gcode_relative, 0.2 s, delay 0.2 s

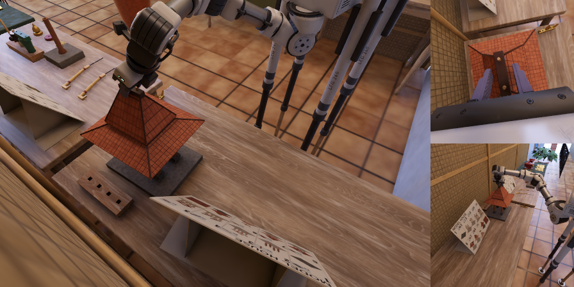R 857 -114 360, 13 -54 -83, -97 -25 1, 38. Base. Camera 1051 418 776, -43 -45 -78, -73 69 0

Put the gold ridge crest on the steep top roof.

G91 G1 X-7.0 Y5.3 Z18.2 A0.0 B0.0 C2.0 S38.4
